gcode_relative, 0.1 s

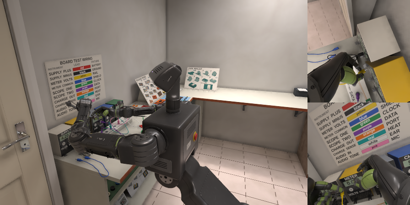R 643 -122 170, 46 83 -31, 87 -35 35, 12, tips 15 27 124, 15 66 126, 7 43 74, -10 40 66, -21 39 59. L 643 -10 115, 44 -57 -69, 5 -75 66, 1, tips 16 -35 124, 16 -58 125, 7 -45 64, -10 -43 56, -22 -42 51. Base. Camera -290 741 665, 46 -83 -32, -88 -47 -2

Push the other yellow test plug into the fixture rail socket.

T1 G91 G1 X0.0 Y0.0 Z0.0 A0.0 B0.0 C0.0 S12.6
T2 G91 G1 X0.5 Y-0.4 Z-3.8 A-0.3 B-0.2 C0.0 S0.4
